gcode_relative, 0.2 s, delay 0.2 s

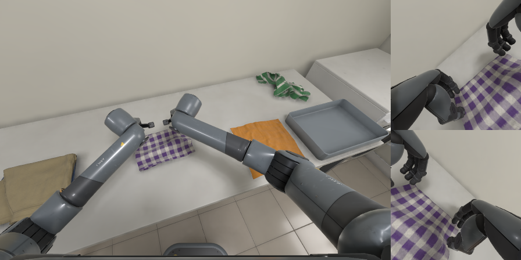R 620 74 899, -7 -3 -100, 90 42 -8, 31, tips 17 23 123, 26 71 125, 6 71 124, -15 71 121. L 562 243 900, -9 -1 -100, -96 -27 8, 31, tips 17 -23 124, 26 -71 124, 6 -71 125, -15 -71 121. Base. Head 0 52. Camera 125 0 1503, 62 0 -78, 0 -100 0

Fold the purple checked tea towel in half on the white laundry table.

T1 G91 G1 X-21.6 Y-7.4 Z-2.4 A0.5 B-1.1 C-0.1 S31.3
T2 G91 G1 X-21.3 Y-7.3 Z-2.2 A0.4 B-1.2 C0.0 S31.2
